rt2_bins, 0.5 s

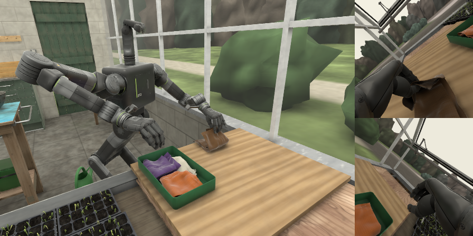R 416 -423 1021, 57 -2 -82, 82 -4 57, 19, tips 15 30 124, 21 64 126, 4 63 125, -12 64 122, -28 66 110. L 498 63 876, 33 -20 -92, -79 48 -39, 0, tips 16 -34 125, 22 -48 125, 4 -46 125, -12 -47 122, -28 -91 109. Base. Camera 779 -998 1379, -41 84 -36, 90 42 -4

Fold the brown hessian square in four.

0 128 128 128 128 128 128 204 128 128 128 128 128 128 128 128 128 128 128 128 128 128 128 103 144 120 107 95 130 255 128 128 128 128 128 128 128 128 128 128 128 128 128 128 128 128 128 128
